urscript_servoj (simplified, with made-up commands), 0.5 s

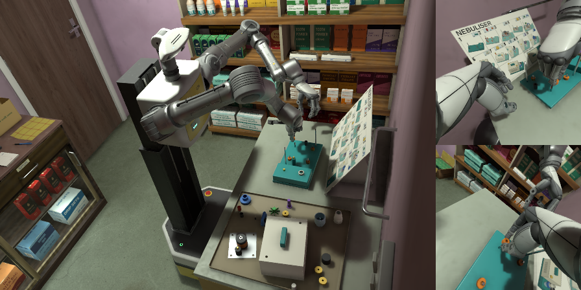R joints 118 16 -120 105 142 -3 -30, 498 157 79, -1 0 -100, -6 100 0, 4, tips 16 37 134, 17 65 135, 7 48 68, -11 46 61. L joints 26 89 -47 132 58 -26 51, 530 301 108, -1 -38 -93, -94 31 -11, 32, tips 15 -27 134, 25 -74 136, 7 -75 135, -11 -43 71. Torso joints 664. Base. Camera 832 -1061 1168, -39 65 -65, 91 37 -18
right: servoj([2.0601, 0.2863, -2.0891, 1.8293, 2.4822, -0.0530, -0.5277])
right: rq_move(246)
right: set_thumb([0.016, 0.037, 0.134])
right: set_index([0.017, 0.065, 0.135])
right: set_middle([0.007, 0.048, 0.068])
right: set_ring([-0.011, 0.046, 0.061])
left: servoj([0.4560, 1.5560, -0.8265, 2.2965, 1.0086, -0.4620, 0.8981])
left: rq_move(177)
left: set_thumb([0.015, -0.027, 0.134])
left: set_index([0.025, -0.074, 0.136])
left: set_middle([0.007, -0.075, 0.135])
left: set_ring([-0.011, -0.043, 0.071])
set_torso([0.664])
set_base([0.000, 0.000, 0.0000])

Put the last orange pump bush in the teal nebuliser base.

right: servoj([2.0270, 0.2655, -2.0961, 1.7940, 2.4604, -0.0443, -0.5261])
right: rq_move(255)
right: set_thumb([0.016, 0.050, 0.130])
right: set_index([0.019, 0.051, 0.131])
right: set_ring([-0.011, 0.046, 0.060])
left: servoj([0.4558, 1.5563, -0.8267, 2.2963, 1.0099, -0.4607, 0.8973])
left: rq_move(178)
left: set_index([0.026, -0.075, 0.135])
set_base([0.000, 0.000, 0.0001])
